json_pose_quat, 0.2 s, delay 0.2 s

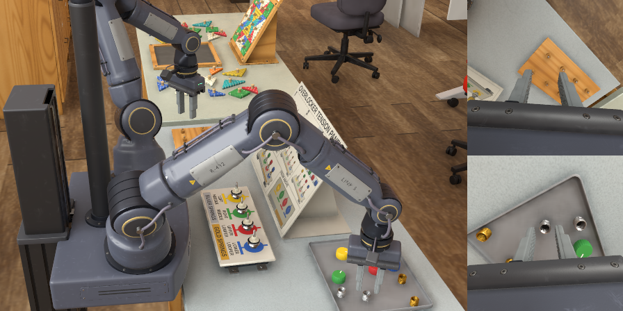R 567 -247 903, 0 0 -100, -94 33 1, 29. L 201 419 1042, 0 0 -100, -66 76 0, 39. Base. Camera 118 -1280 1839, 12 87 -49, 99 -12 1
{"right": {"position": [0.567, -0.247, 0.903], "rotation": [0.001, 0.579, -0.815, -0.003], "gripper": 0.029}, "left": {"position": [0.201, 0.419, 1.042], "rotation": [0.002, 0.350, -0.937, 0.000], "gripper": 0.039}, "base": [0.000, 0.000, 0.000]}

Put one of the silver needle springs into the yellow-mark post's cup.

{"right": {"position": [0.567, -0.248, 0.898], "rotation": [0.002, 0.579, -0.816, 0.000]}, "left": {"position": [0.201, 0.419, 1.041]}}
